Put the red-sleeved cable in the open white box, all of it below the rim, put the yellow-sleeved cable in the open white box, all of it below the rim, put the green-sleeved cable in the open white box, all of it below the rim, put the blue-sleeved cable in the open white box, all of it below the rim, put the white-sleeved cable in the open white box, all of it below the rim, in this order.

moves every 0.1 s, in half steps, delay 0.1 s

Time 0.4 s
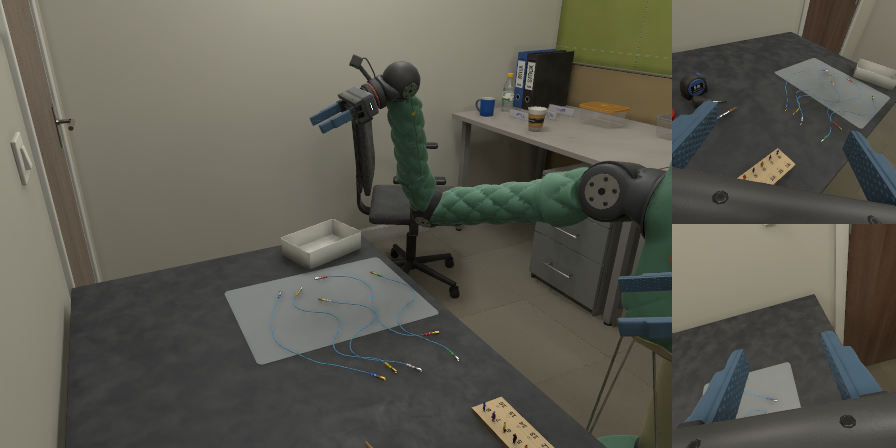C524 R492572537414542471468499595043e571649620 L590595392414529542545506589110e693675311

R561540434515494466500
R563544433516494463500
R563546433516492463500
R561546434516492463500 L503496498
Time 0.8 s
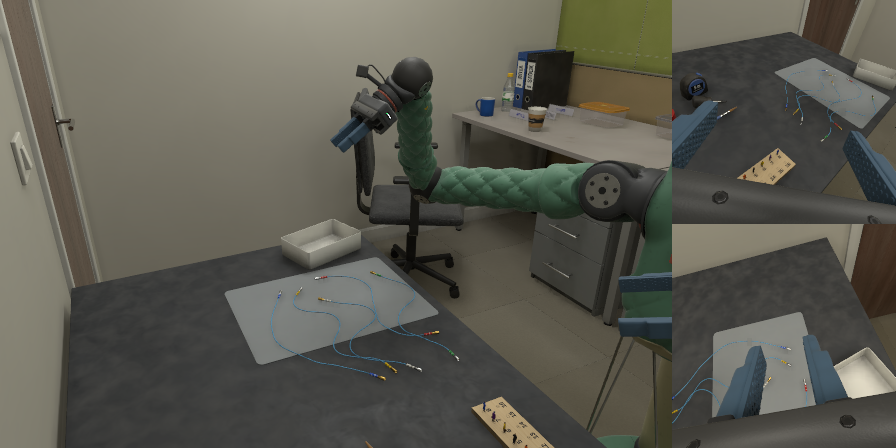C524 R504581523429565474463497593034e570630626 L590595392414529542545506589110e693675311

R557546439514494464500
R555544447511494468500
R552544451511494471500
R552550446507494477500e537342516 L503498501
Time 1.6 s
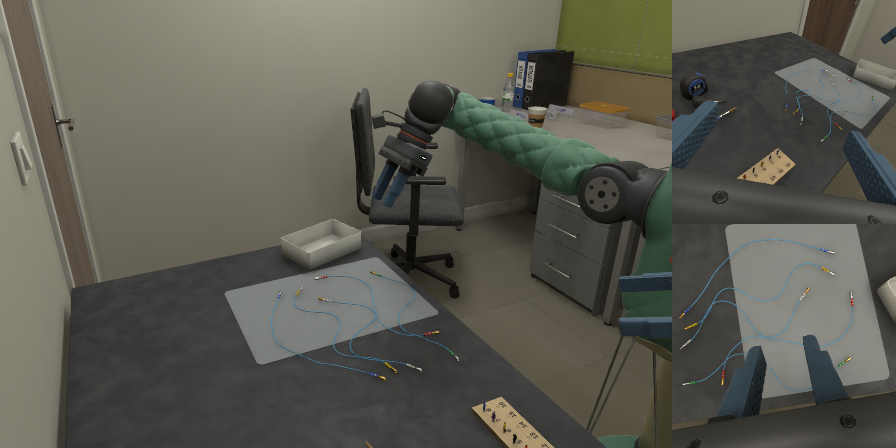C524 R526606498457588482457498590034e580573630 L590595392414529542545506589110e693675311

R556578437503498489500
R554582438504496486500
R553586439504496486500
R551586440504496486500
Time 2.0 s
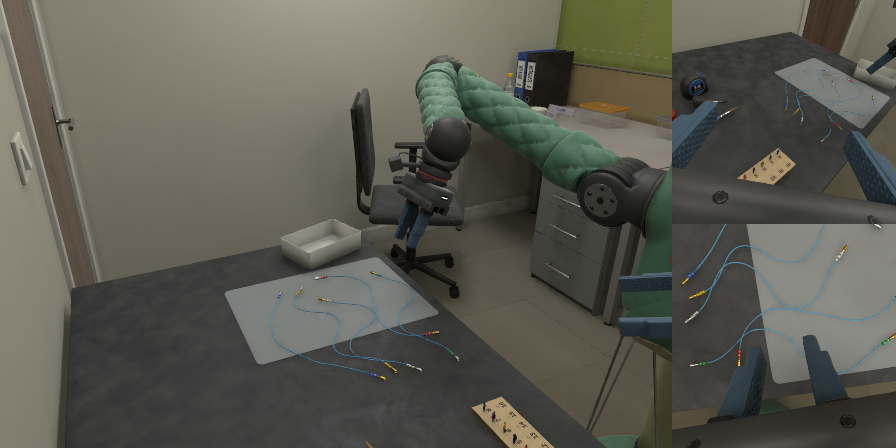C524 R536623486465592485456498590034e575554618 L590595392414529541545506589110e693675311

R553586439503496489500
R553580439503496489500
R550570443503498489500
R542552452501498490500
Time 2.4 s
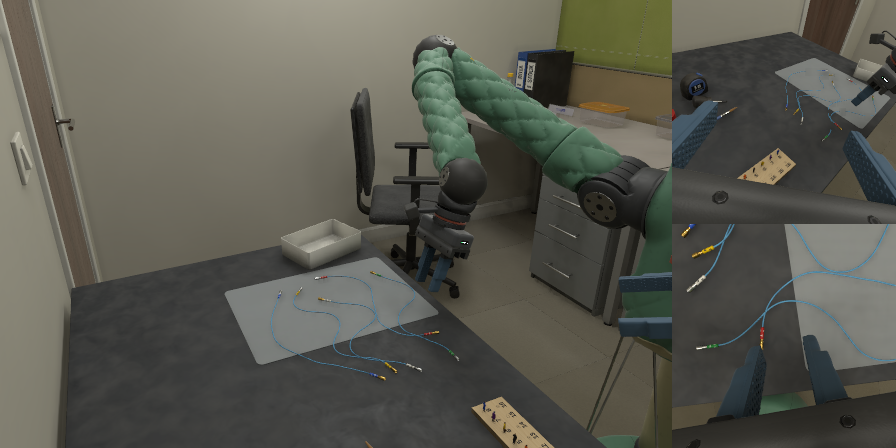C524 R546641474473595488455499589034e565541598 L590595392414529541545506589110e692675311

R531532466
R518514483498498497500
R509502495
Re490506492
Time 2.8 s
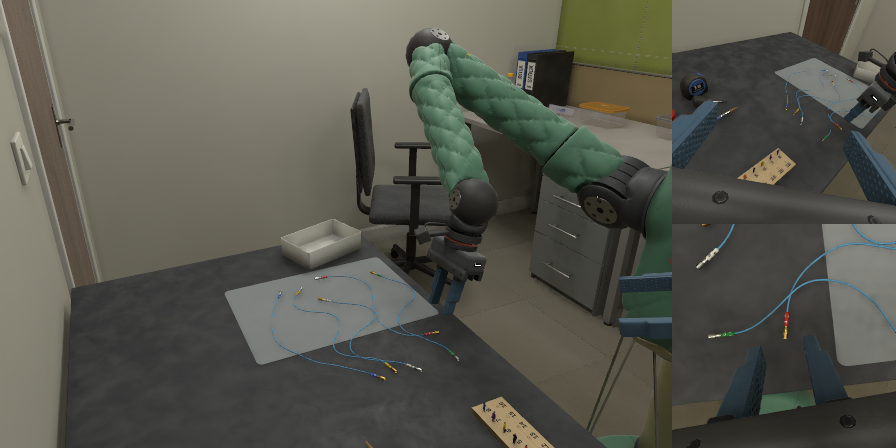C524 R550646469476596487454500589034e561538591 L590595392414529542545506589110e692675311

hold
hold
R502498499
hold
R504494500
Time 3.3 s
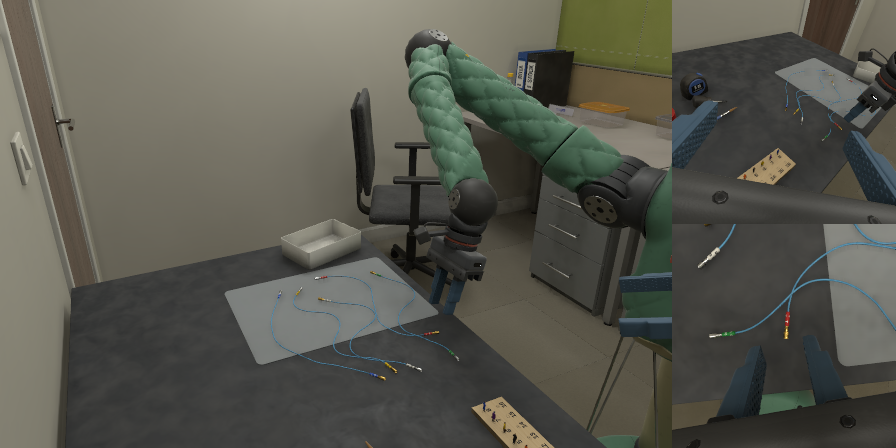C524 R550646469476596487454501589034e561539591 L590595392414529542545506589110e693675311

hold
hold
hold
R494512497501500502496
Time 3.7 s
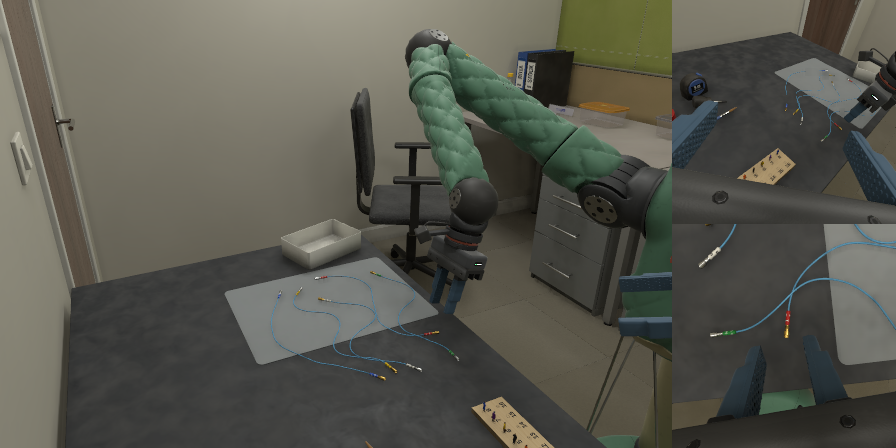C524 R551645469476596487454501589034e561539591 L590595392414529542545506589110e693675311

R485530495
R482542492500502500500
R484542493
R491536496
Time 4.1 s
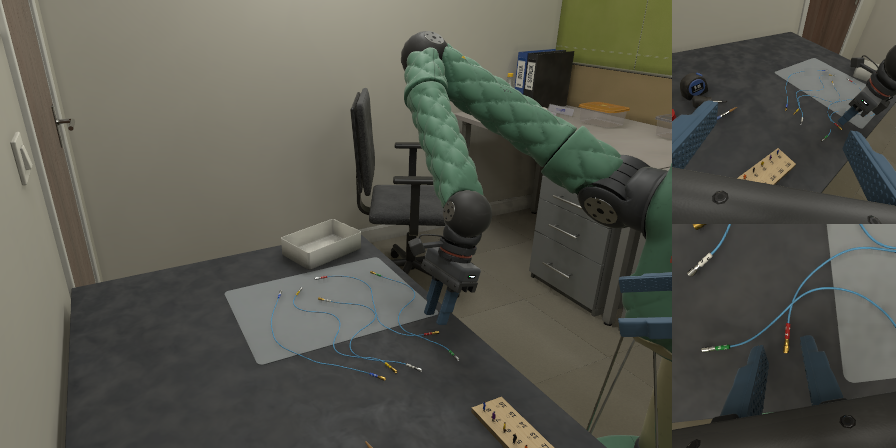C524 R547653468476596487454500589030e557540586 L590595392414529542545506589110e693675311

R496526498
R502514499
hold
hold
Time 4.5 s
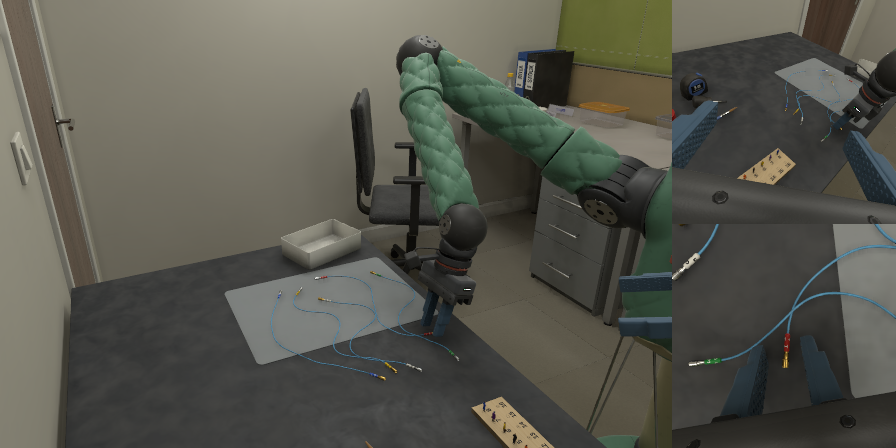C524 R546657468475596487454500589030e555542584 L590595392414529542545506589110e693675311

hold
R500498500
R500502500
R502506499
R503506501
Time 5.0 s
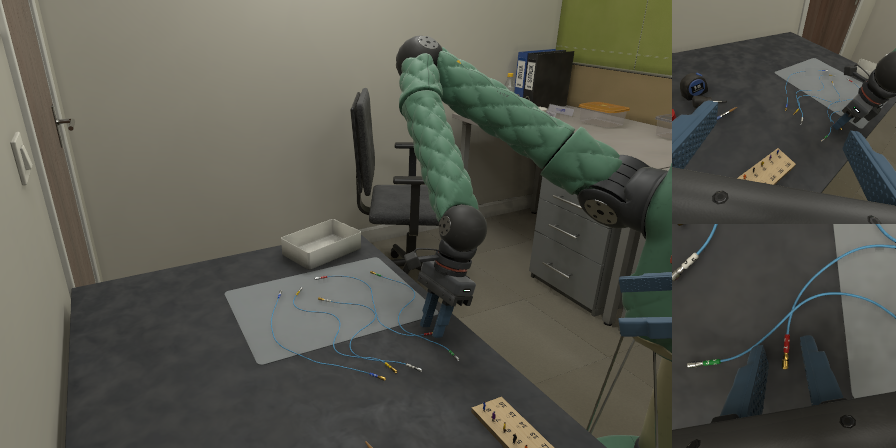C524 R546658468476596487454500589030e554542584 L590595392414529542545506589110e693675311

R503504501
R503504501
R502504499
R502496499
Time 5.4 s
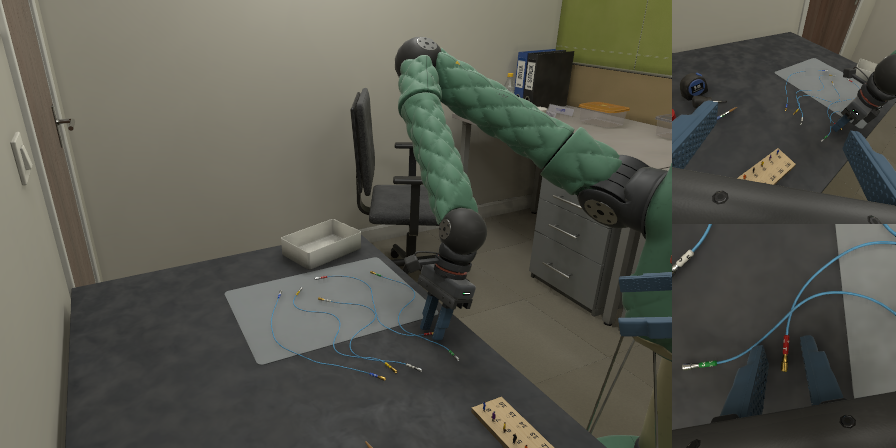C524 R546659468475596487454500589030e554542583 L590595392414529542545506589110e693675311

hold
hold
R503498501
hold
hold
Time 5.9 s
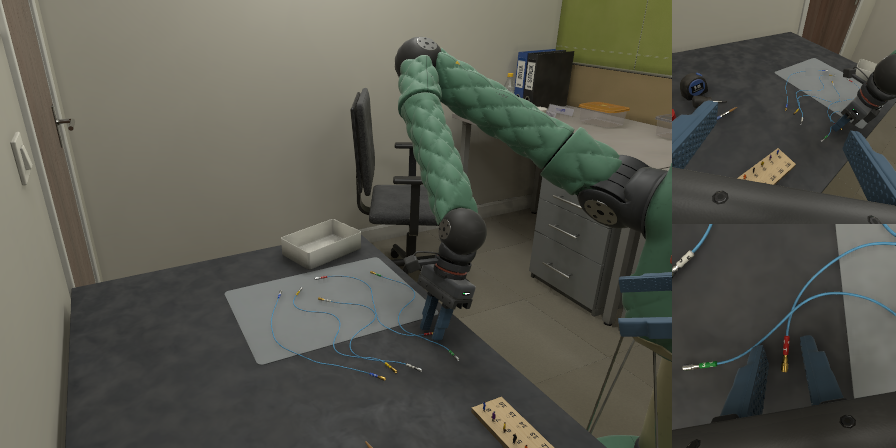C524 R546659468475596487454500589030e554542583 L590595392414529542545506589110e693675311

hold
R502498499502502499497
hold
R502498499500500500497
hold
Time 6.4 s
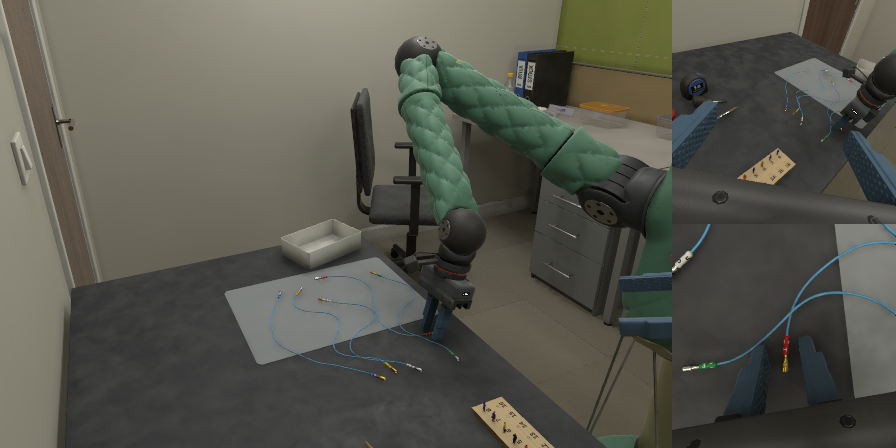C524 R546659468476596488455500589024e554542583 L590595392414529542545506589110e693675311

R503498501500500500497
hold
R503498501500500500497
hold
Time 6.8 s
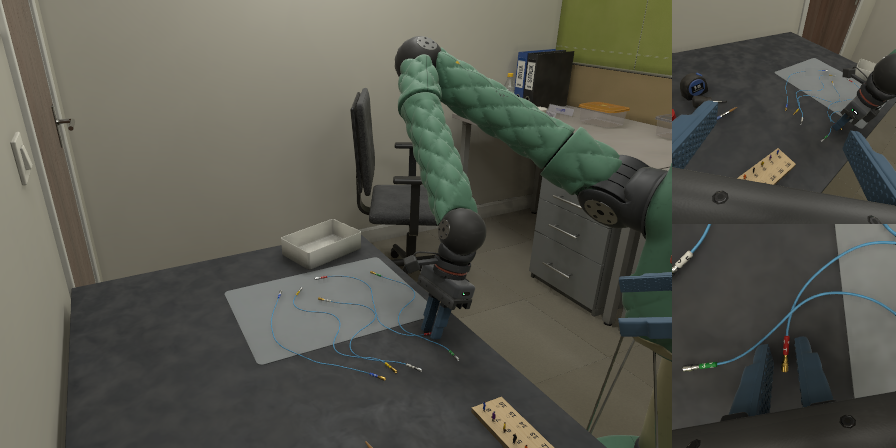C524 R546659468476596488455500589018e554542583 L590595392414529542545506589110e693675311

R503498501501500502497
hold
R502498499500500500497
hold
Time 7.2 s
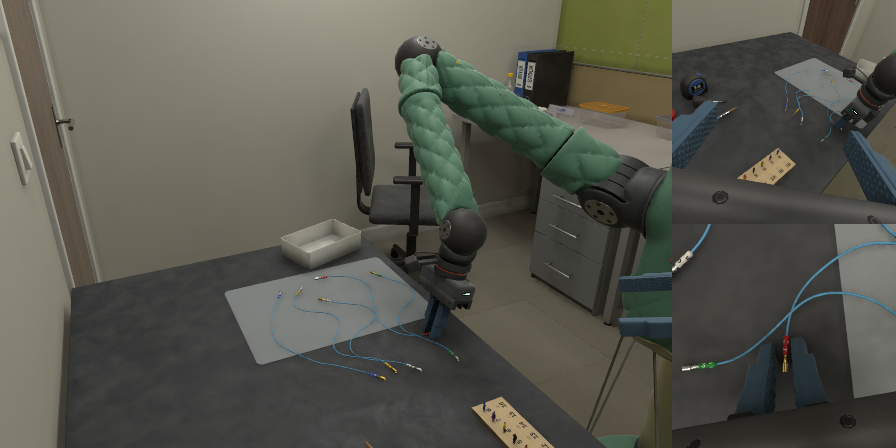C524 R546659468475596488455500589012e554542583 L590595392414529542545506589110e693675311

R502498499500500500497
hold
R503498501500500500497
hold
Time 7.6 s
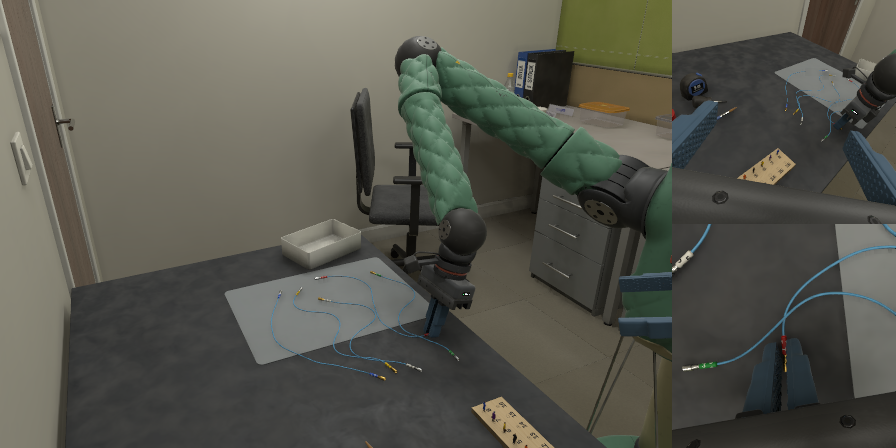C524 R546659468476596488455500589005e554542583 L590595392414529542545506589110e693675311

hold
hold
R502490499
R502482499501502502507
R498470501501504502500
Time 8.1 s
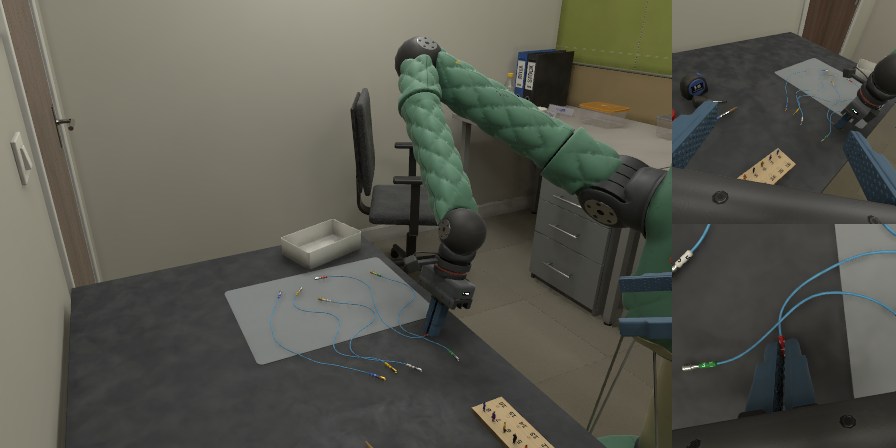C524 R546659468476596488455500589005e554541583 L590595392414529542545506589110e693675311

R496462505501506502500
R490454511501506502500
R481448516502506503500
R474442522502508503500
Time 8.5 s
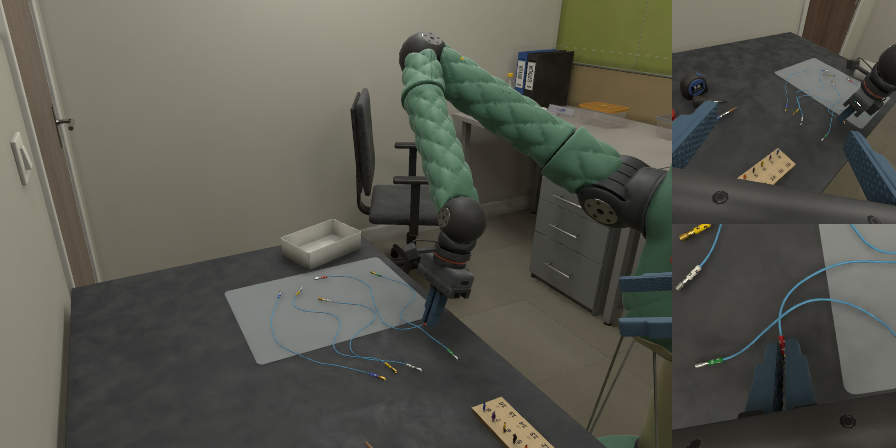C524 R544651469474596489459499591005e559539588 L590595392414529542545506589110e693675311

R467436526502510503500
R460430530502512503500
R456426535502512503500
R453424539503512505500
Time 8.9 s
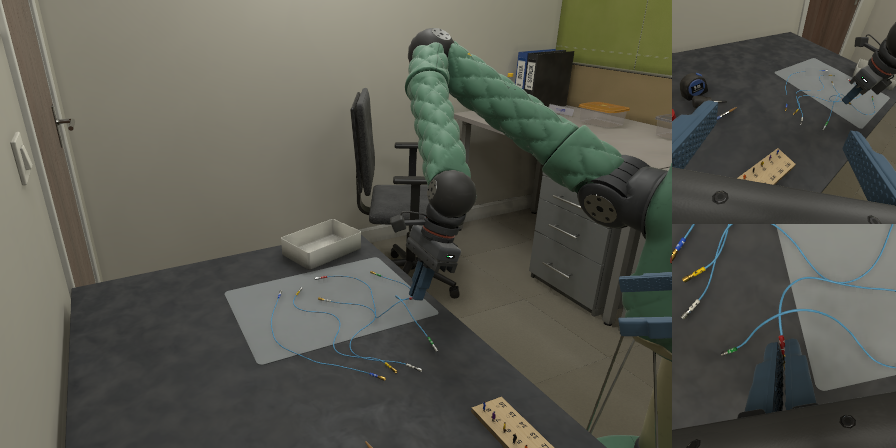C524 R536638475471596492466497594005e566539598 L590595392414529542545506589110e693675311

R451422543505512504500
R447418545505514504500e524502530
R448416546503514505500
R446416550503514505500
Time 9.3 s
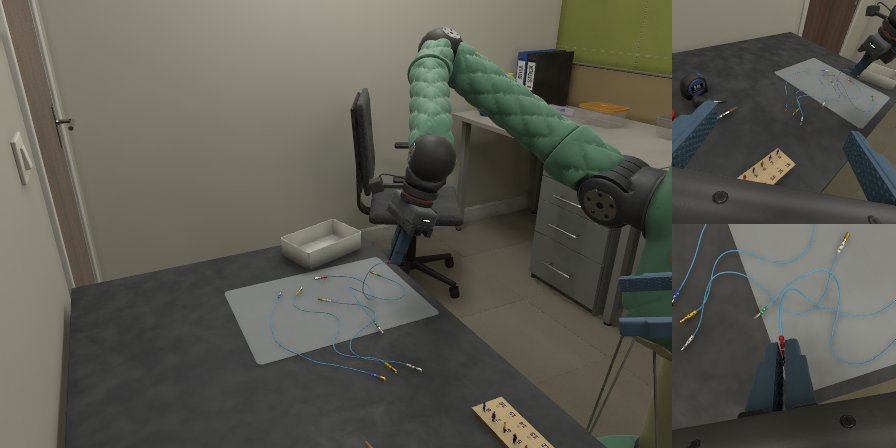C524 R525622484468595497474494596005e573540606 L590595392414529542545506589110e693675311

R446414550503512505500
R448416549503512505500
R449414551503512505500
R451414554505512504500
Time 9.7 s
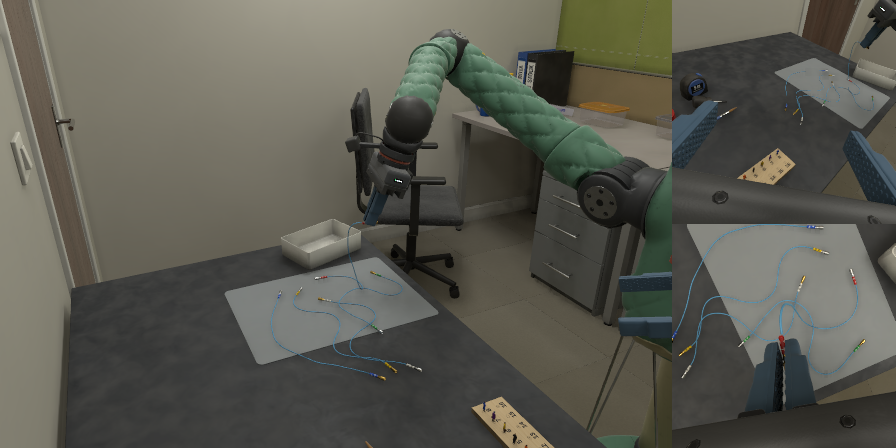C524 R514605495466594501483493598005e579540612 L590595392414529542545506589110e693675311

R452412556503512505500e514492508
R456412556502510503500e511494507
R459414556502510503500e512492505
R462412557502508503500
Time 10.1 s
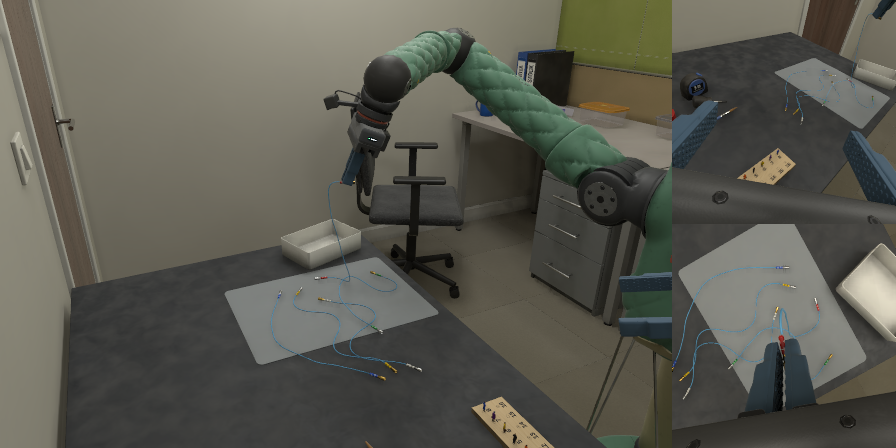C524 R503587507464593505491491599005e583540616 L590595392414529542545506589110e693675311

R464408558502506503500
R472410558501504502500
R475408561503504501500
R483414558
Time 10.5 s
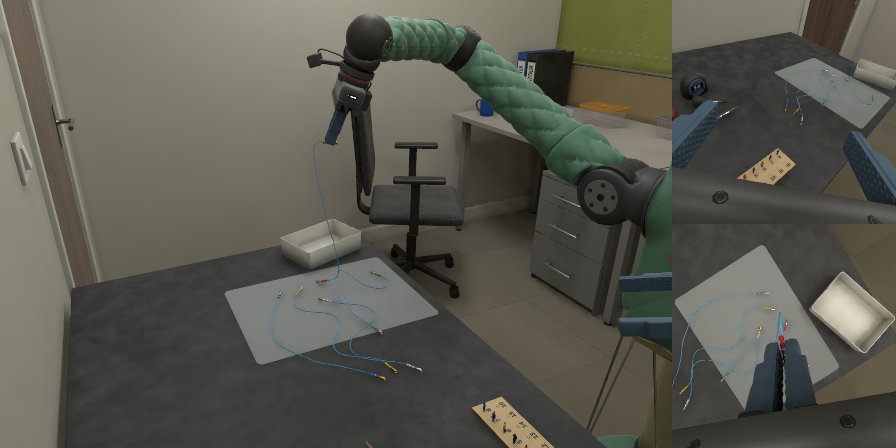C524 R496569519463593507495490599005e588538618 L590595392414529542545506589110e693675311

R490418554501502502500e511492503
R500428548e509496504
R504434546e511494503
R507442547e512496505
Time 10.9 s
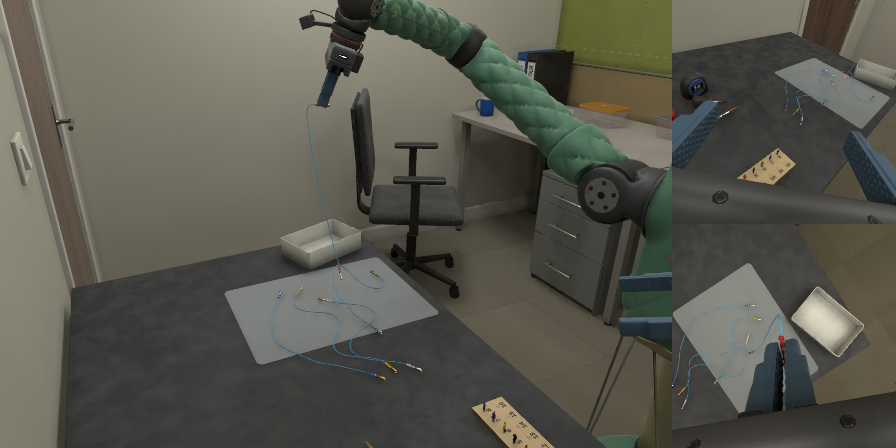C524 R494553530463592508496490599005e592538621 L590595392414529542545506589110e693675311

R508452549e510504508
R507462556
R506474561
R505484560
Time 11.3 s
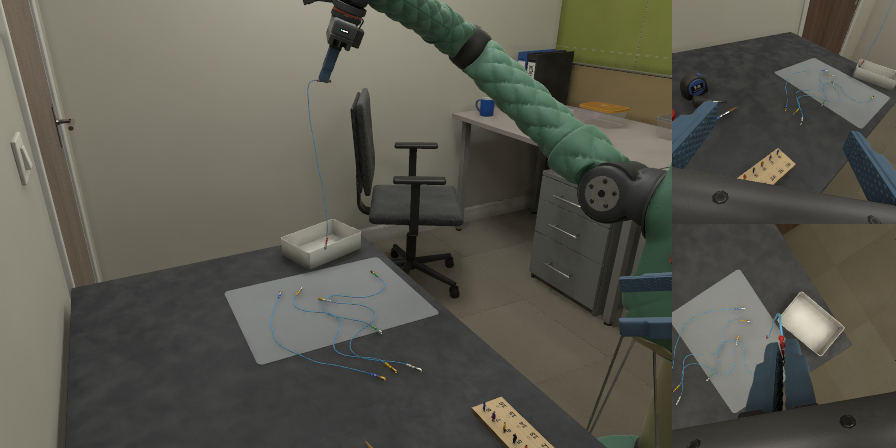C524 R495545541463592508496490599005e595541625 L590595392414529542545506589110e693675311

R506486557
R506492550e513508514
R507496544e525494511
R510496536e521494508
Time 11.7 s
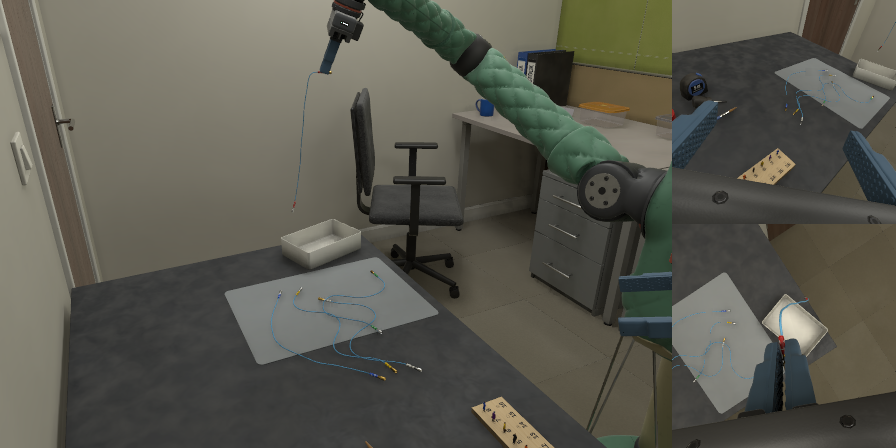C524 R495543553463592508496490599005e599544629 L590595392414529542545506589110e693675311

R509498532
R504500519
hold
hold
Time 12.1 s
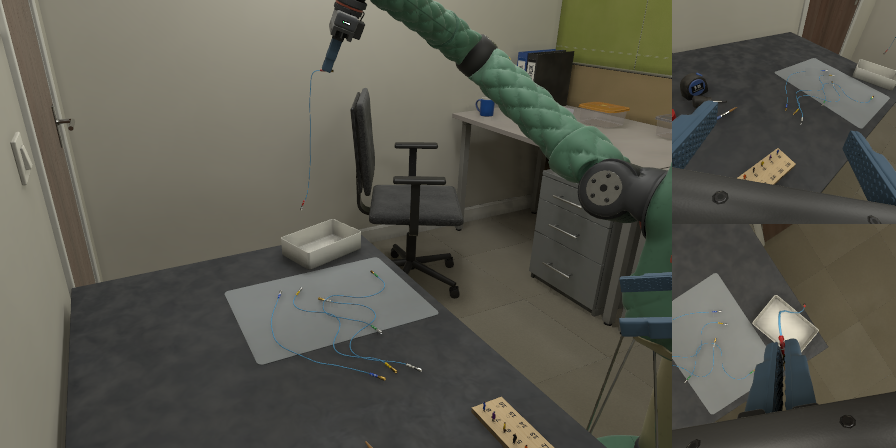C524 R495544558463592508496490599005e601546631 L590595392414529542545506589110e693675311

hold
hold
hold
R504496500
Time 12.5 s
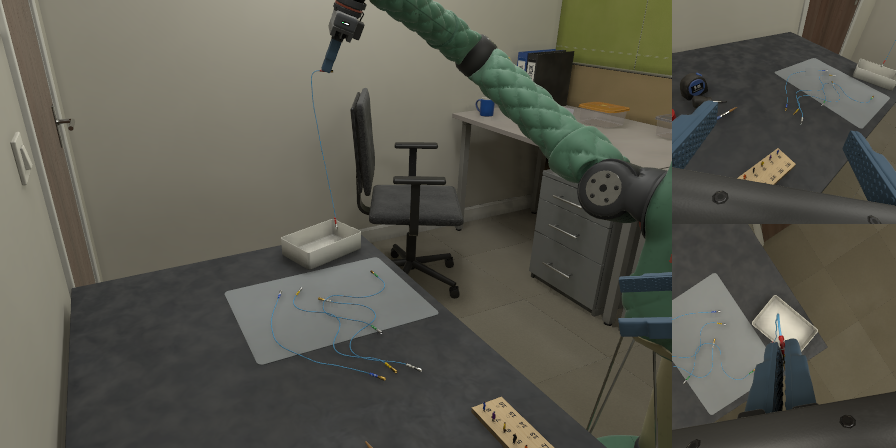C524 R496543558463592508496490599005e601546631 L590595392414529542545506589110e693675311

hold
hold
R504496500
hold
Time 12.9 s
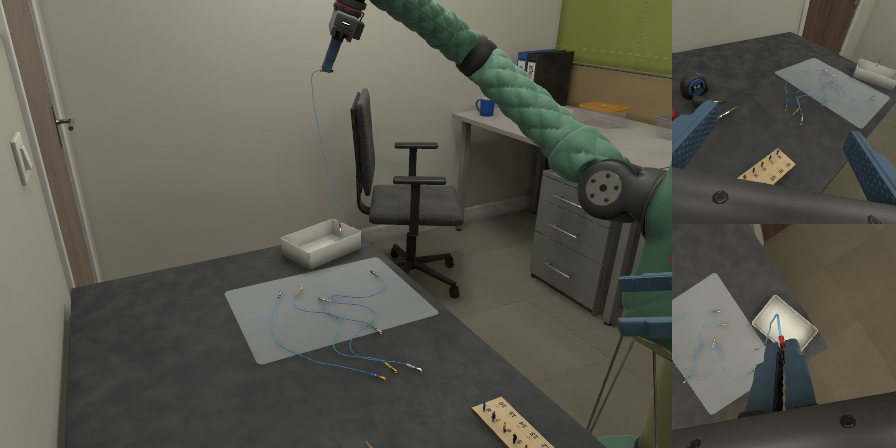C524 R496543558463592508496490599005e601546631 L590595392414529542545506589110e693675311

R504496500
hold
hold
hold
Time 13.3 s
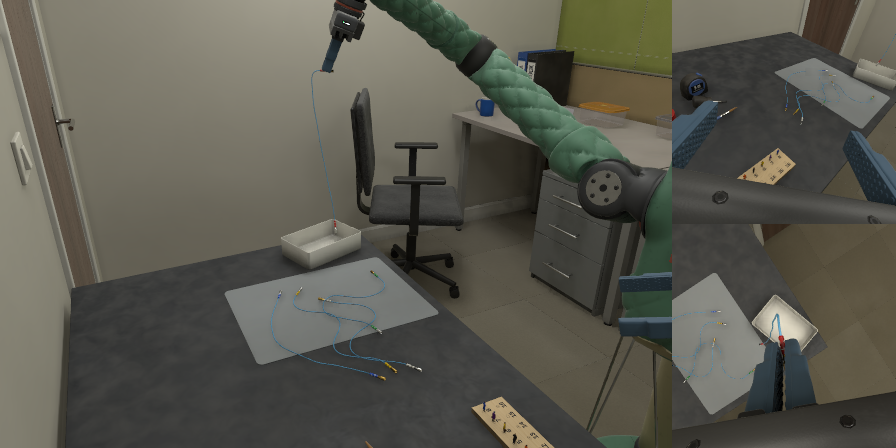C524 R496543558463592508496490599005e601546631 L590595392414529542545506589110e693675311

hold
hold
hold
hold
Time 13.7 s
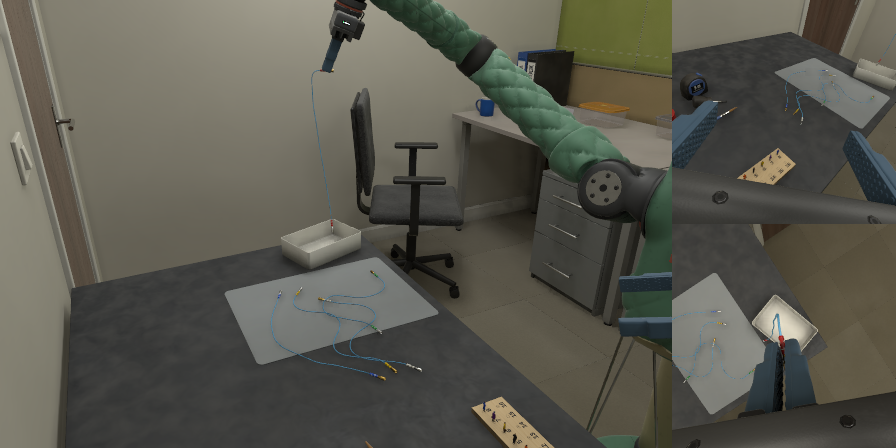C524 R496543558463592508496490599005e601546631 L590595392414529542545506589110e693675311

hold
hold
hold
hold
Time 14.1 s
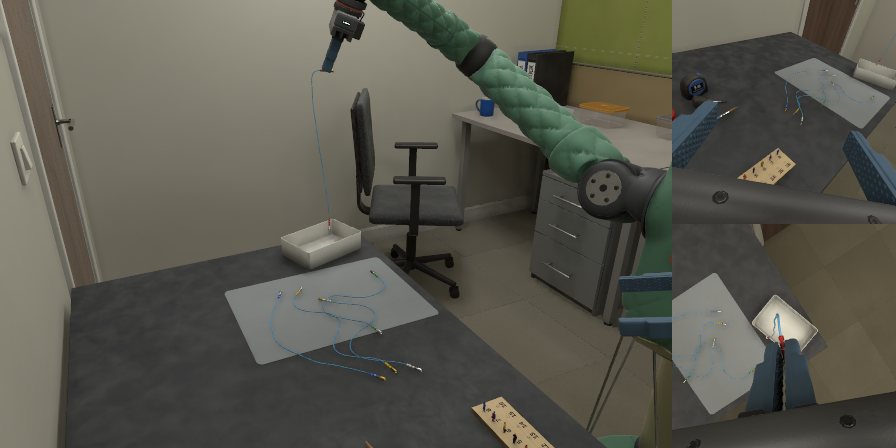C524 R496543558463592508496490599005e601546631 L590595392414529542545506589110e693675311

hold
hold
hold
hold
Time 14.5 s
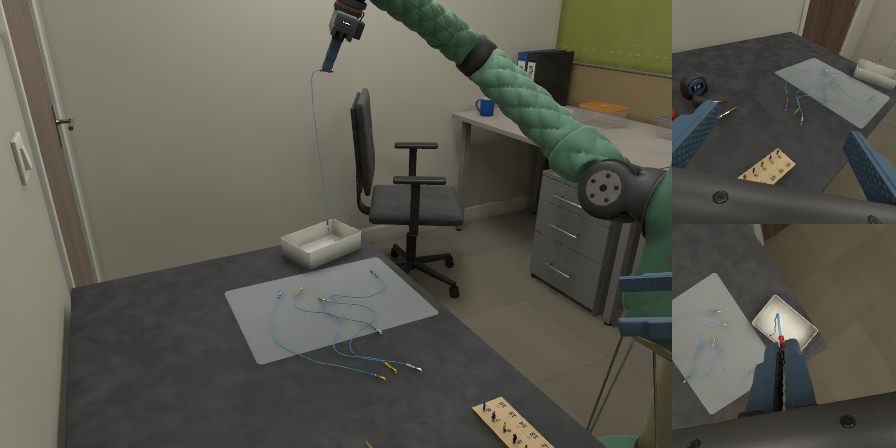C524 R496543558463592508496490599005e601546631 L590595392414529542545506589110e693675311

hold
hold
hold
hold
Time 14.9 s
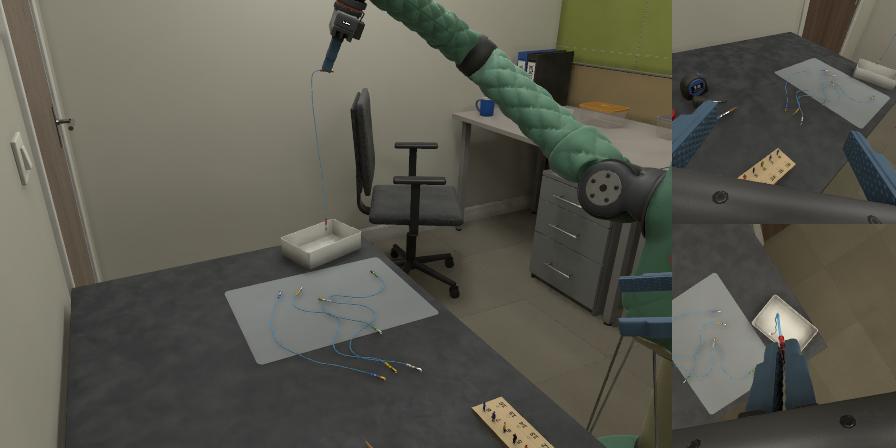C524 R496543558463592508496490599005e601546631 L590595392414529542545506589110e693675311

hold
hold
hold
hold
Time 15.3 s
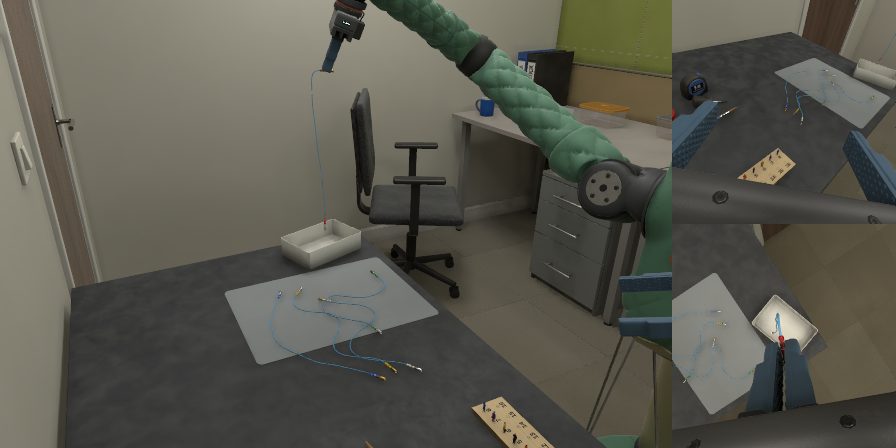C524 R496543558463592508496490599005e601546631 L590595392414529542545506589110e693675311

hold
hold
hold
hold
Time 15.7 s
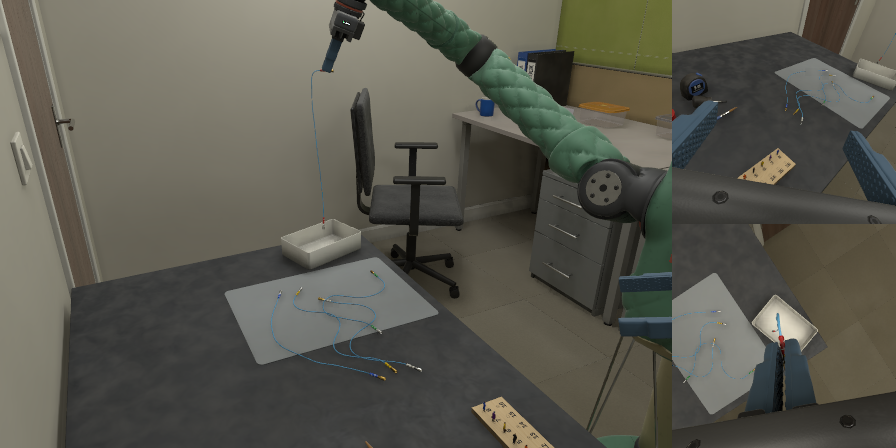C524 R496543558463592508496490599005e601546631 L590595392414529542545506589110e693675311

hold
hold
hold
hold
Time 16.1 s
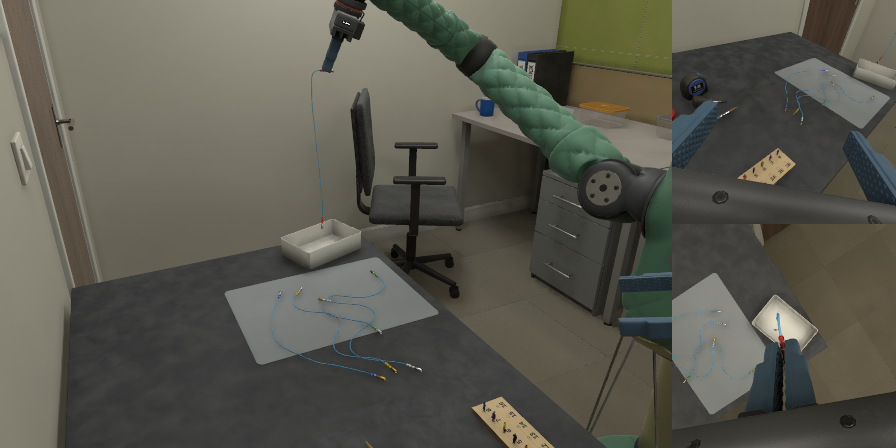C524 R496543558463592508496490599005e601546631 L590595392414529542545506589110e693675311

hold
hold
hold
R502506499
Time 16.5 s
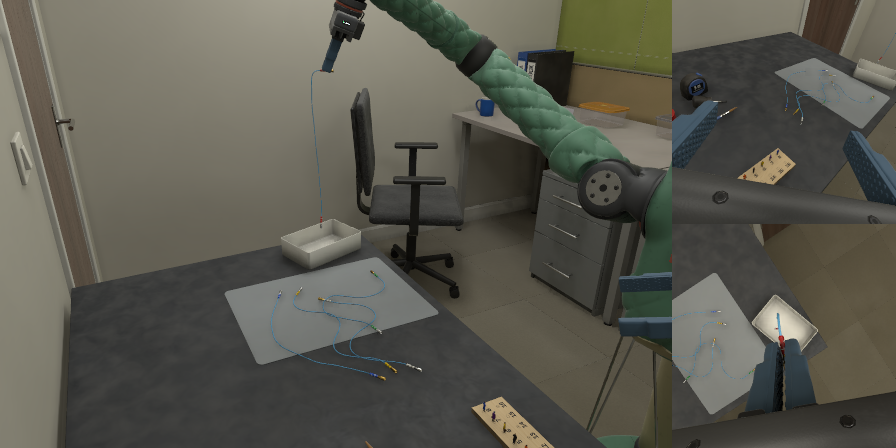C524 R496543558463592508496490599005e601546631 L590595392414529542545506589110e693675311

R500520496
R495534491
R493542488
R488542484
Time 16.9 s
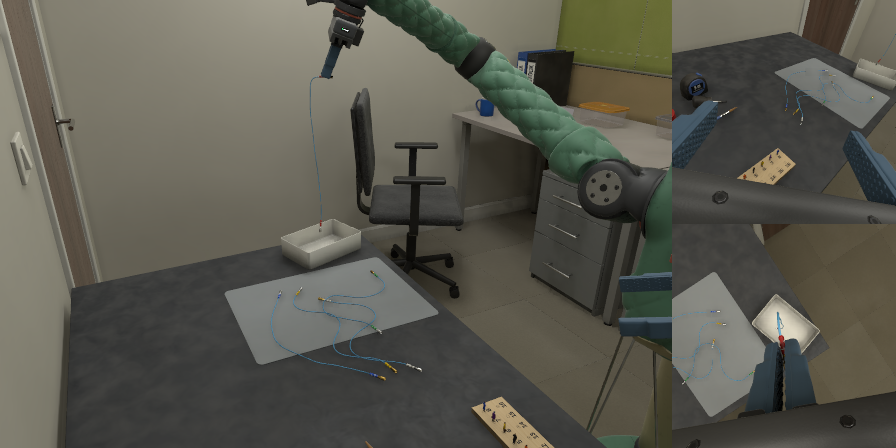C524 R494549557463592508496489599005e599549632 L590595392414529542545506589110e693675311

R487538482499500498500
R488530484
R490526487
R498520497
